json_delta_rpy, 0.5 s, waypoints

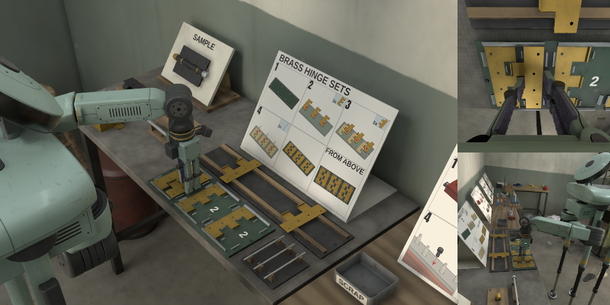R 594 172 29, 0 0 -100, -2 -100 0, 32. Camera -57 -908 1025, 48 65 -59, 78 -62 -5

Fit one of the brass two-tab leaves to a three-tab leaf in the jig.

{"arm": {"position": {"x": -0.2, "y": -0.2, "z": -1.5}, "grip": 0.40}}
